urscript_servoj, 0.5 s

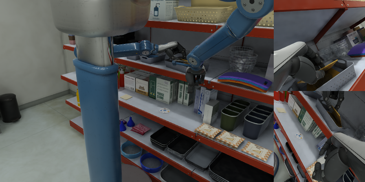R joints -47 74 -19 131 -12 -29 60, 285 -349 312, 0 -1 -100, 88 47 -1, 15, tips 24 41 155, 25 92 156, 9 62 105, -14 57 94, -30 56 85. L joints -5 18 -50 115 145 21 -127, 501 -161 435, 48 -53 -70, -64 34 -69, 0, tips 21 -53 176, 33 -74 178, 8 -74 177, -14 -61 79, -31 -59 72. Torso joints 849. Camera -749 -886 809, 67 63 -40, 68 -73 -1
servoj([-0.8223, 1.2934, -0.3377, 2.2893, -0.2098, -0.5046, 1.0411]) # right
rq_move(227) # right
set_thumb([0.024, 0.041, 0.155]) # right
set_index([0.025, 0.092, 0.156]) # right
set_middle([0.009, 0.062, 0.105]) # right
set_ring([-0.014, 0.057, 0.094]) # right
set_little([-0.030, 0.056, 0.085]) # right
servoj([-0.0891, 0.3144, -0.8777, 2.0075, 2.5300, 0.3687, -2.2235]) # left
rq_move(255) # left
set_thumb([0.021, -0.053, 0.176]) # left
set_index([0.033, -0.074, 0.178]) # left
set_middle([0.008, -0.074, 0.177]) # left
set_ring([-0.014, -0.061, 0.079]) # left
set_little([-0.031, -0.059, 0.072]) # left
set_torso([0.849])

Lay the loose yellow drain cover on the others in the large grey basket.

set_index([0.024, 0.092, 0.157]) # right
set_little([-0.029, 0.056, 0.084]) # right
servoj([-0.0701, 0.3239, -0.8963, 2.0124, 2.5560, 0.4026, -2.2346]) # left
rq_move(245) # left
set_thumb([0.020, -0.049, 0.176]) # left
set_index([0.033, -0.079, 0.178]) # left
set_middle([0.008, -0.079, 0.178]) # left
